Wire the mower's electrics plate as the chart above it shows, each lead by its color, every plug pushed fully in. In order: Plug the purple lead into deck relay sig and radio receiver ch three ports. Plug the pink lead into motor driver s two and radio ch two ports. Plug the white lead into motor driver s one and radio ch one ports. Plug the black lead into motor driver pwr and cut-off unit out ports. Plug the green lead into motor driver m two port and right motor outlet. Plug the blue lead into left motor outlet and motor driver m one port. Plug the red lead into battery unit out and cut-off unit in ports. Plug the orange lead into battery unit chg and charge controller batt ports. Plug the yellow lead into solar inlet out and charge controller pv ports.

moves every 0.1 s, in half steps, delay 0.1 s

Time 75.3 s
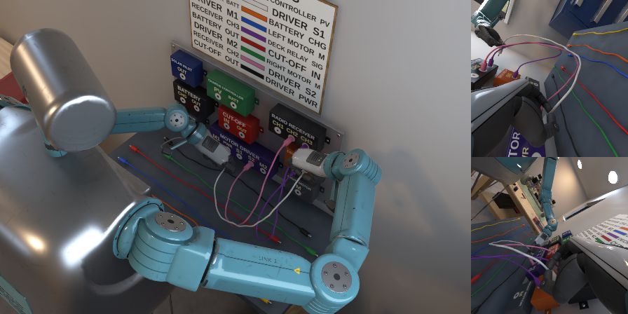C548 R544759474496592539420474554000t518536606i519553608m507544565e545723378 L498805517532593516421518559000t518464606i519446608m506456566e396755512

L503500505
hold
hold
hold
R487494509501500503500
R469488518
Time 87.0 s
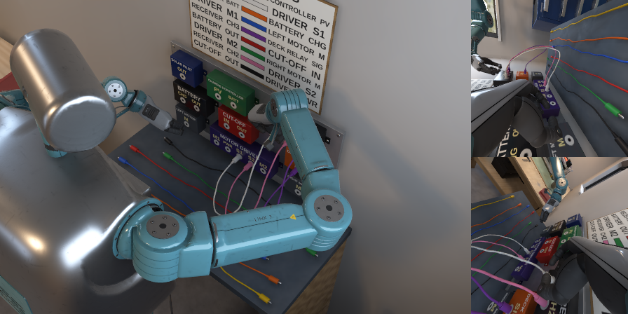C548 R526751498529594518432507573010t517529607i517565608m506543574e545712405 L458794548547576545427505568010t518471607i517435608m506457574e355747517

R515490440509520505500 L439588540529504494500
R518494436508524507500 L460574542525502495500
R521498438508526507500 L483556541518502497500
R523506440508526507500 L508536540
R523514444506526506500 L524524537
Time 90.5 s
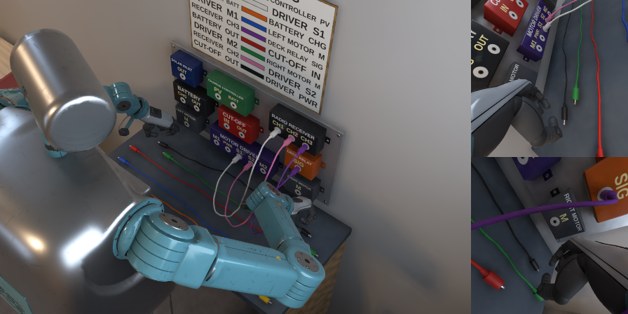C548 R551813471529593476568497573010t518529606i517565608m507544574e533745395 L446814559492597522402496480010t518471607i517435608m506457574e362747519

R486506510 L501500496515440498500
R489506509 L501500496516442501500
R494506505 L501502496514448502500
R497504501 L501504496512456502500
R499502502 L501506496508470500500
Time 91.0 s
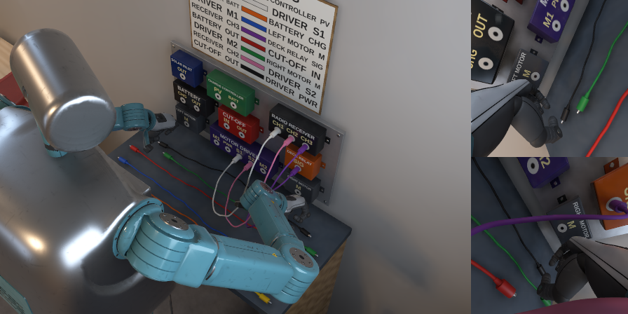C548 R547815474529593477568497573010t518529606i517565608m507544574e531747398 L446814558478594527425502434010t518471607i517435608m506457574e368758510

R500502500 L501506498504484501500
R500502500 L500506500
R500502500
L500502500
hold
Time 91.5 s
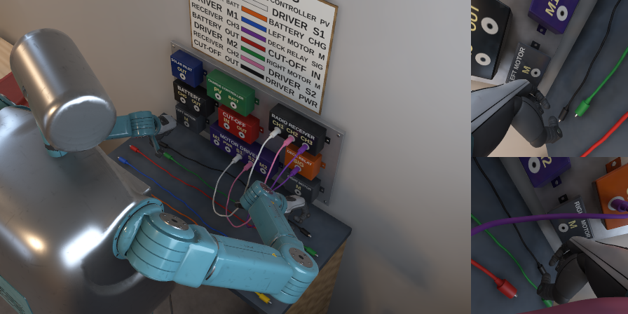C548 R547816474529593477568497573010t518529606i517565608m507544574e531747399 L446815558474593527436504423010t518471607i517435608m506457574e373761507

hold
R502506501500502500500 L503510505500492500500
R503516503 L505522510500486500500
R507524504500502500500 L507530513500486500500
R509528505501504498500 L505534510500488500500
R510526509 L505530506
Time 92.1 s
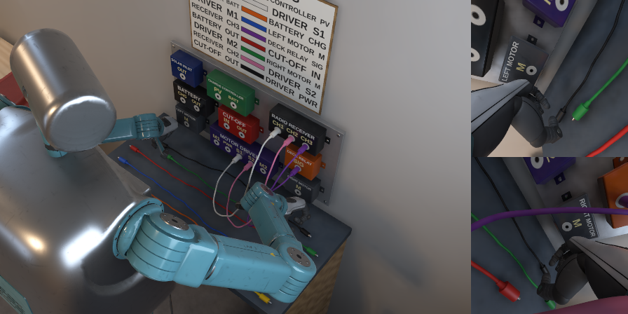C548 R548819474529593476569497573010t518529606i517565608m507544574e530748400 L447819559472593524442503419010t518471607i517435608m506457574e377763506

R511520512 L504522501
R513516512 L508512496
R509514511 L513504491
R506510508 L516502488
R503508503 L516502488
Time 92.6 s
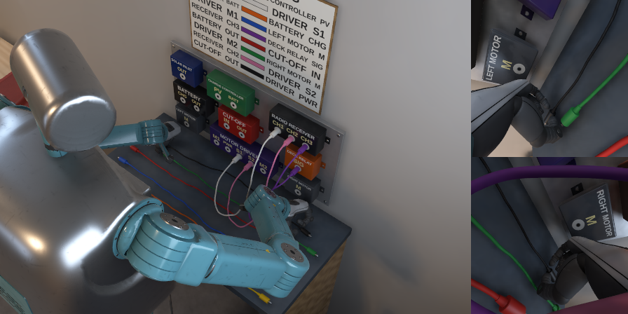C548 R551824477529593476570496572010t518529606i517565608m507544574e527750404 L448824559471593524444504417010t518471607i517435608m506457574e381764504

L511502493
R500506500
L500502500
L500502500
hold
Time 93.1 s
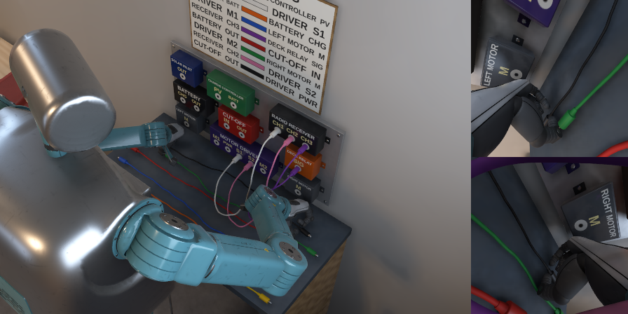C548 R551825478530593477570496572010t517529606i518565608m507544574e526751404 L451825558471593524444504417010t518471607i517435608m506457574e383764503

hold
Rt501505500i501495500 Lt500496500i501505500
hold
Lt500496500
Ri500495500 Lt500497500i500505500
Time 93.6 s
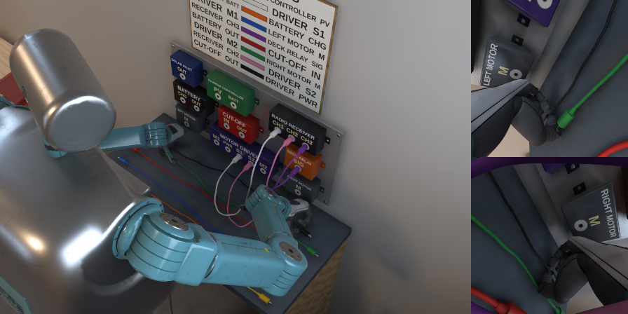C548 R551825478530593477570496572005t517532606i518561607m507544574e526751404 L451825558471593524444504417005t517468607i518439608m506457574e383764503

Li500505500
Rt500502500i500496500 Lt500498500i500505500
Rt500503501i500496501 Lt500498500i500505500
Ri500496501 Lt500497500i500505500
Rt501503501i501496501
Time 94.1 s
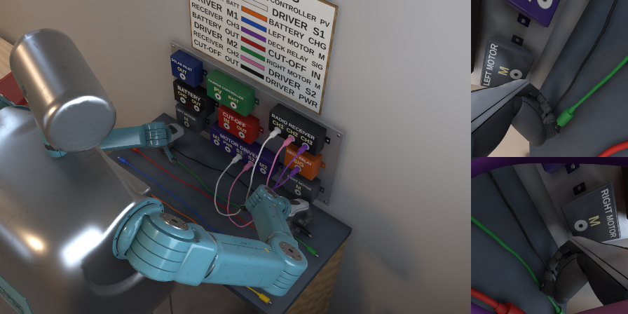C548 R551825478530593477570496572000t517535606i519556607m507544574e526751405 L451825558471593524444504417000t517465607i519445608m506457574e383764503

Rt500501500i500498500 Lt500500499i500502499
Rt501501499i500498499m500500499 Lt501497498i501504498m500500497
Rt501503498i500496498m500500497
R497504495 L500498500t501496498m500500497
R494498492m500500497 L500494500m500500497
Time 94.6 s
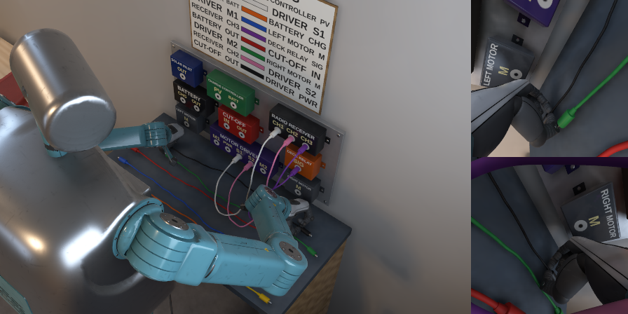C548 R551825478530593477570496572000t517536606i519554607m507544572e526751405 L451825558471593524444504417000t518464606i519447608m507457572e383764503

R493486489m500500497 L500482500t500497499m500500497
R493470489m500500497 L499468497t500498499i500502499m500500497
R492464491t500502499i500498499m500500497e519482487 L497462497
R495464494 L497466497
R497474497 L499478497
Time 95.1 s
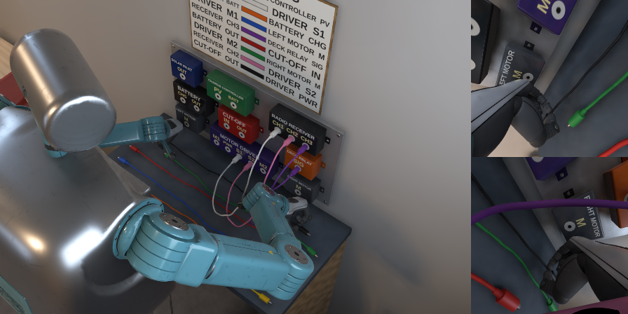C548 R549819476530593477570496572000t517536606i519554608m507544568e529749401 L450818557471593524444504417000t517465606i519447608m507456568e381764504

L498490499
R500498500
hold
hold
hold
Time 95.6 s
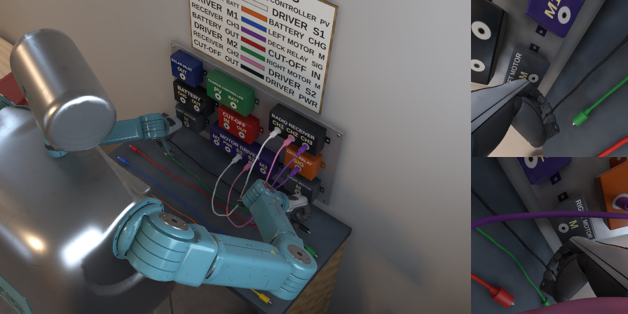C548 R549816475530593476570496572000t517536606i519554608m507544568e530747401 L450816557471593524444504417000t517465606i519447608m507456568e380763505

hold
hold
hold
hold
hold
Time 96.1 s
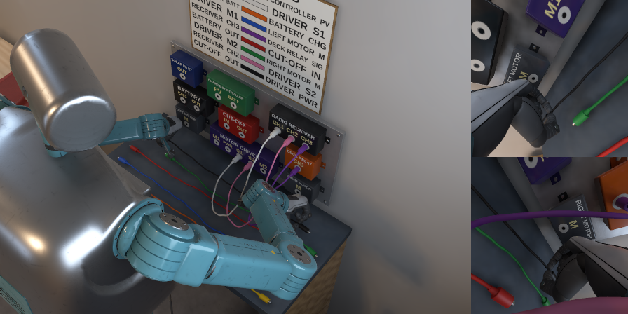C548 R549816475530593476570496572000t517536606i519554608m507544568e530747401 L450816557471593524444504417000t517465606i519447608m507456568e380763505

R486496485499492502500 L488496484500506500500e476498503
R466490467501480503500 L472492462500516500500e445498502
R440484437504466501500 L450486430499530497500e403492495
R419480416504454501500 L431480405499542496500e371480491
R407476402506446502500 L420476394499548496500e358460492
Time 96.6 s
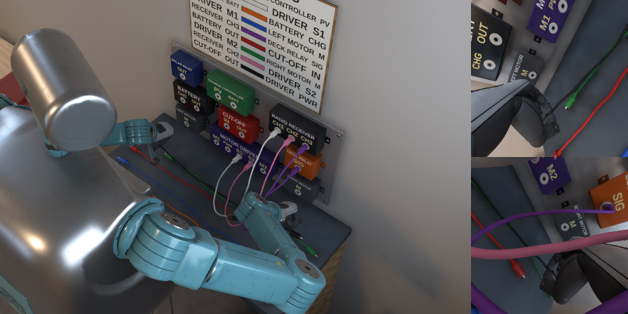C548 R540814466532593484555495583000t517536606i519554608m507544568e533746391 L443814547477593528432505427000t517465606i519447608m507456568e369763504

R402476403505444504500 L421476390497550495500t500497499i500503499e367444497
R398480422499448502500t501503499i501497499 L443476401494548498500i501503498e401440503
R393484452490454497500m500500499 L470476413491546501500t501496498i501504498m500499499e442448511
R388488497481462492500t501504498m500500498 L513474431487544507500t501495498m500499498
R385488533474470488500i500496498 L546474445482544511500
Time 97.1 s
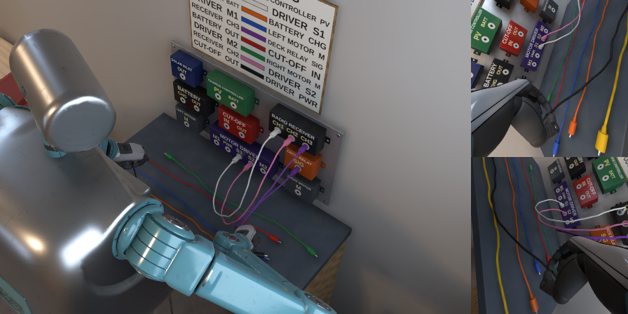C548 R513808447537593498512497599000t517536606i519553608m507544567e536739368 L429807520491595531407504463000t518464606i519447608m507456568e340750504

R394474557473470487500i500497498 L571476461480544511500m500500498
R408458568472468489500t500502499i500498499e474534637 L578478470481544509500m500500498
R431442573476466495500m500500501e486502627 L579484481482544503500
R454430574481464500500m500500502 L579490489486546498500
R480418578487460509500 L578494499490544493500
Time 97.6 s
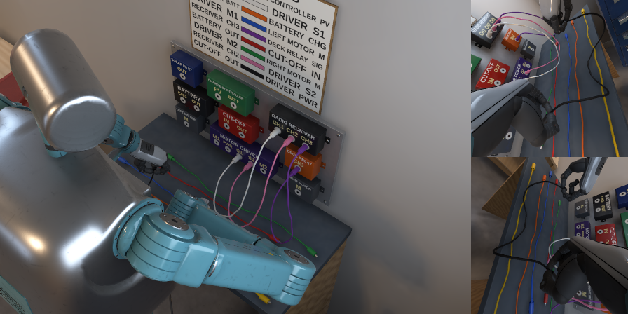C548 R490798463547588490483520596000t517536606i519553608m507544566e530749398 L449802511495598519400495504000t518464606i519447608m507456565e354750513

R500412580493458515500 L579498508491542487500
R522410578500458519500 L583504515497542482500
R535414578506456523500t501503499 L585508522503542478500
R545422577513456525500i501497499 L588510527506540475500
R552428577517458526500t501504498i501497498m500500499 L589512532508536475500
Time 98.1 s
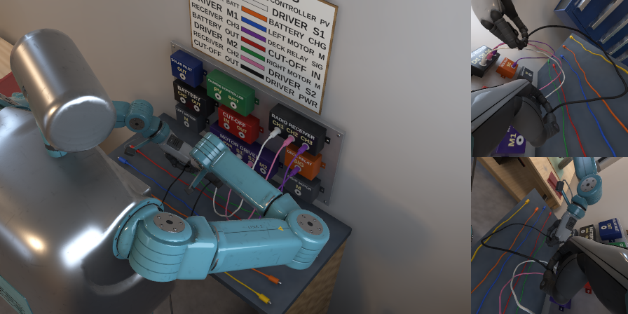C548 R492775485535594506444516581000t517536606i519553608m507544567e536733410 L472803515516598514410509542000t518464606i519447608m507456565e371749519

R556438576521456527500i501496498 L578512532511528478500
R557446574523456526500m500501498 L563510534509518484500
R551456566525462522500 L543508530505510491500
R542468555524468518500m500501498 L528504525
R525484535515480511500 L516504517
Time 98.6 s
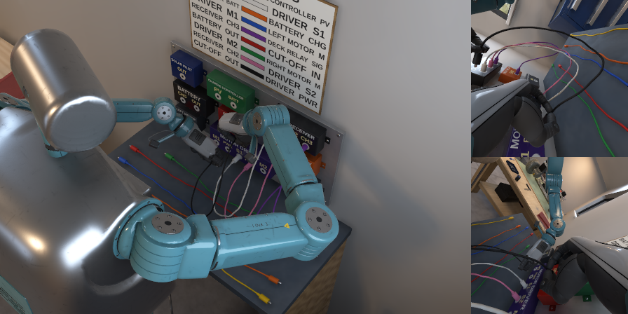C548 R505760505506595532418487555000t517536606i520553608m507545566e540726410 L489805524532593515421518559000t518464606i519447608m507456565e387750519

R512494516509490505500 L509502511t500497498i500503498
Lt500497499m500500502
Rt500503499i499498499m500499501 L501500503
Rm500499502 Lm500500503
R500500500i500498499m500499503
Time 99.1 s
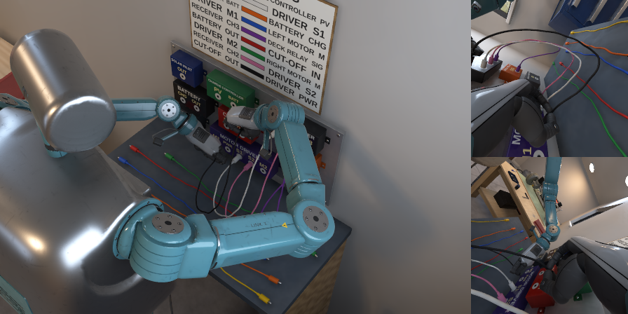C548 R507758509500593538415480548000t517536606i519553608m507544565e538727412 L491805526532593516421517559000t517464607i519447608m507456566e391749519

hold
hold
hold
hold
hold
